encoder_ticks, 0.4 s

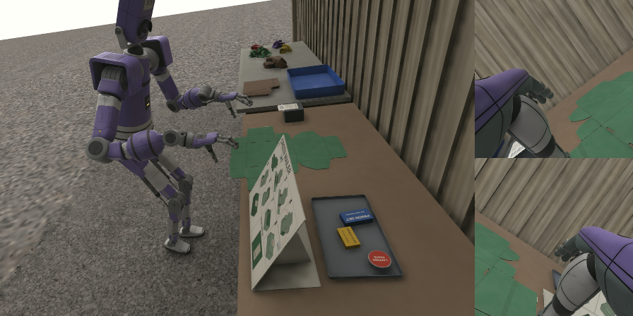R joints 7 46 2 117 18 -26 27, 502 -313 935, 59 6 -81, 80 9 59, 96, tips 15 -12 123, 21 106 124, 4 106 125, -13 107 122. L joints 19 18 -22 124 -14 -47 30, 503 110 936, 59 -7 -81, -80 9 -59, 96, tips 15 12 123, 21 -106 124, 4 -106 125, -13 -107 122. Torso joints 471. Base. Camera 798 -1280 1532, -21 82 -53, 98 17 -13
2127,2568,2068,3375,2257,1756,2360,96,15,-12,123,21,106,124,4,106,125,-13,107,122,2267,2250,1803,3457,1884,1508,2390,96,15,12,123,21,-106,124,4,-106,125,-13,-107,122,471,0,0,2048

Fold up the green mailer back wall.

2125,2567,2069,3378,2256,1754,2361,96,15,-12,123,21,106,124,4,106,125,-13,107,122,2264,2251,1804,3460,1884,1508,2391,96,15,12,123,21,-106,124,4,-106,125,-13,-107,122,471,64,-46,2126
